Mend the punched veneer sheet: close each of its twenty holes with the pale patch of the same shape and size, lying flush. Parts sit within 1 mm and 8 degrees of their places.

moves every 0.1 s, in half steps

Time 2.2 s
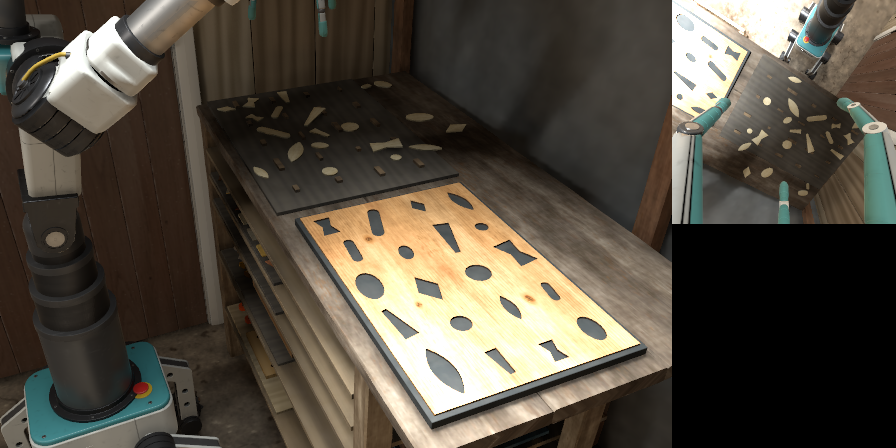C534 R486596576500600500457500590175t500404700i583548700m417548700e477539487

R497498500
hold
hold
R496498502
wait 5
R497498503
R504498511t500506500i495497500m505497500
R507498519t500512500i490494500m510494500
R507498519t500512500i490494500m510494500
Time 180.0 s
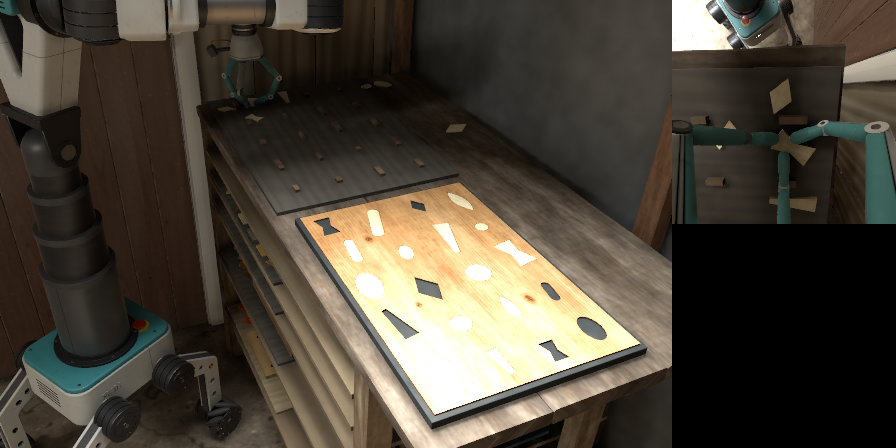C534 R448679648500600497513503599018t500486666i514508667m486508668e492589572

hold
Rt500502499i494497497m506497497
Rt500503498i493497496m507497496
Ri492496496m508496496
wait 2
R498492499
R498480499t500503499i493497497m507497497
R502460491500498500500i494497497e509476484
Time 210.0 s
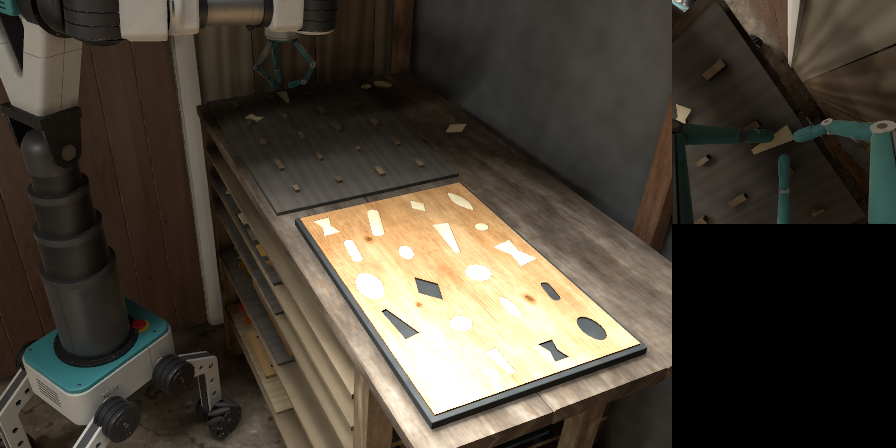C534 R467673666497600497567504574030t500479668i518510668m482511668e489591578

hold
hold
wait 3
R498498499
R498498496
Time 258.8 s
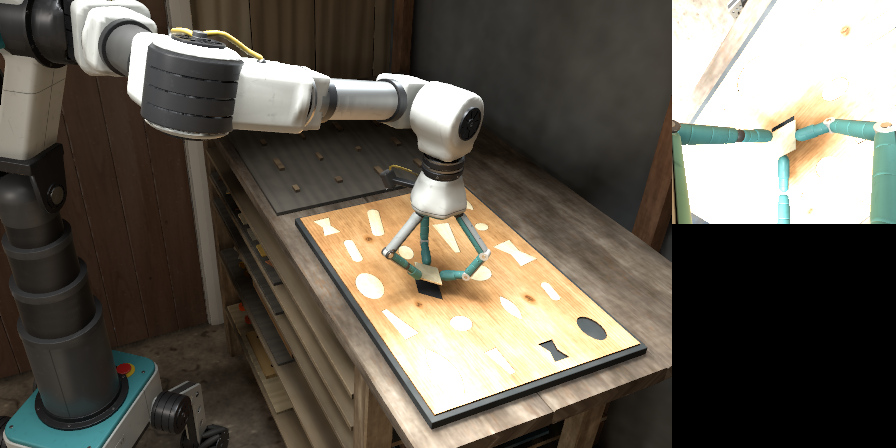C534 R539670467498600498583503556034t500477667i521511667m480511667e463568426

R497518500
R499508502
R497502503500500500500
hold
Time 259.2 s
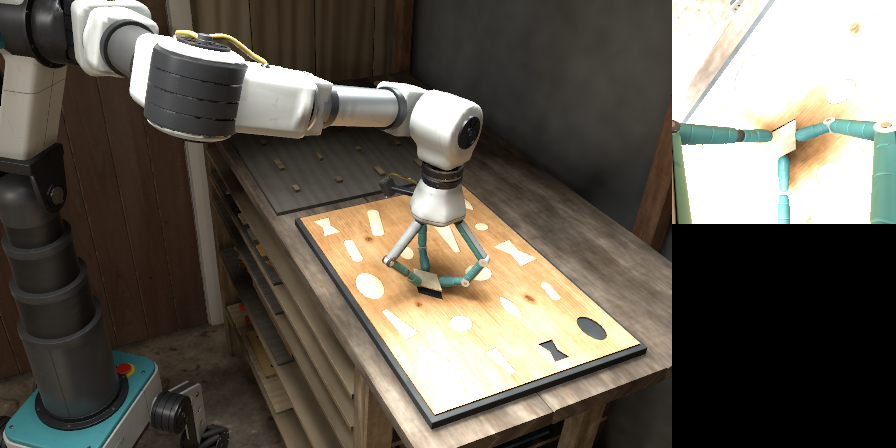C534 R539672467497600498582503557034t500477667i521511667m480511667e463569427

hold
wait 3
R498496499
hold
hold
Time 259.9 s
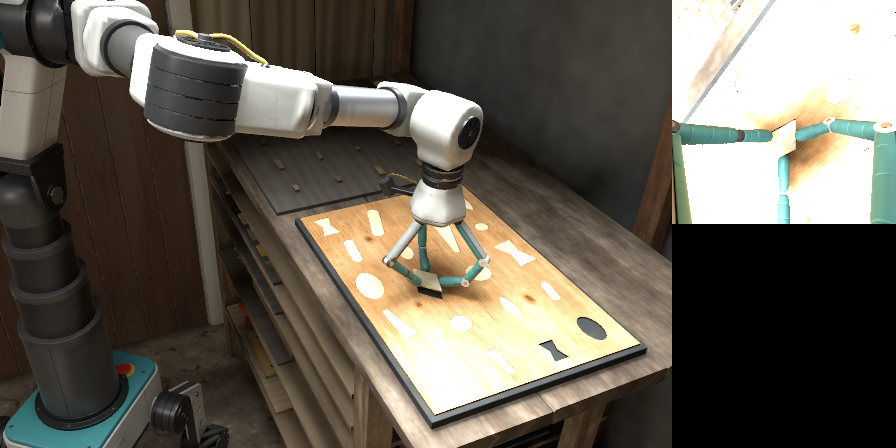C534 R539672467497600498582503557034t500477667i521511667m480511667e463569426

hold
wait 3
R503506500500502500500
R506512500500504500500
R506516500
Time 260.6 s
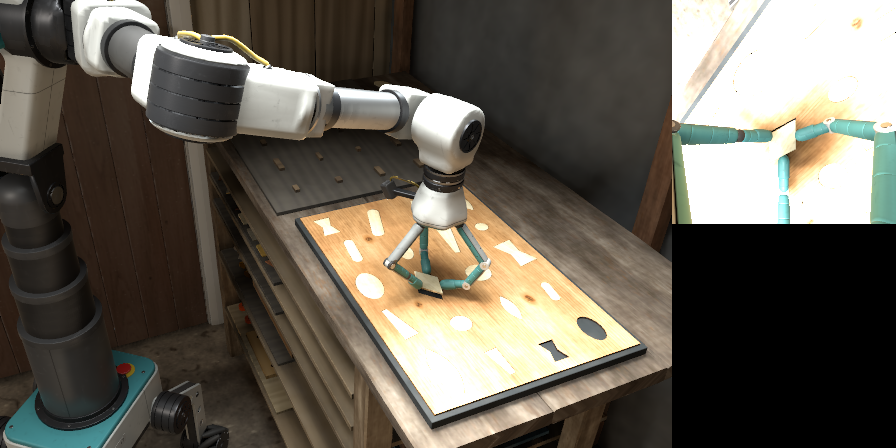C534 R540674466497600498583503556034t500477667i521511667m480511667e464569427

R502514501
R499510502
R496506502
hold
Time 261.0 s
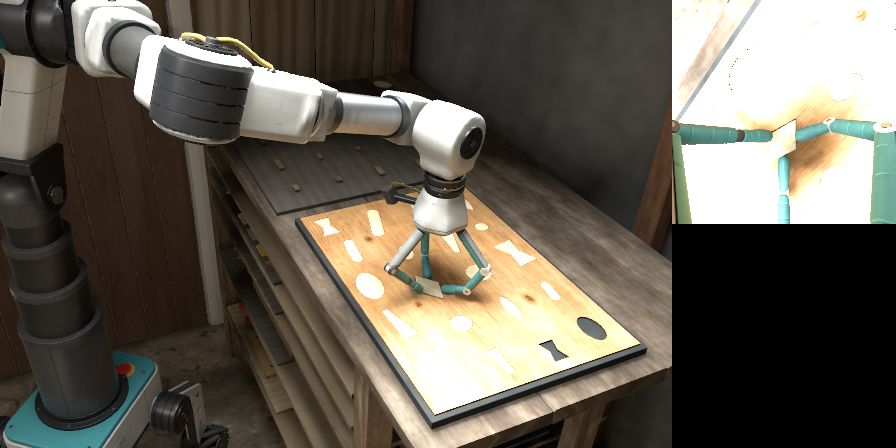C534 R540676466497600498583503556034t500477667i521511667m480511667e465570427

R499500502
hold
hold
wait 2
Rt500503499i499499500m501499500
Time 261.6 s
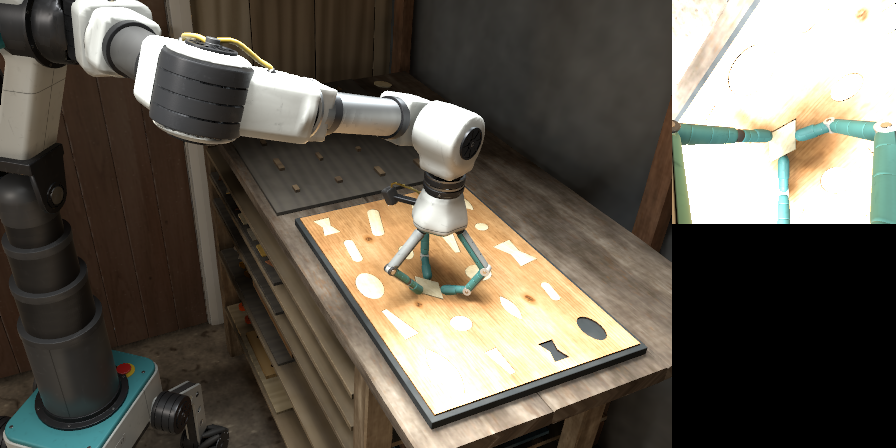C534 R540676466497600498583503556034t500477667i521511667m480511667e465570427

Rt500501500i500500501m501500500
Rt500499500i501500500m499501500
Rt500498500i502501500m498501500
hold
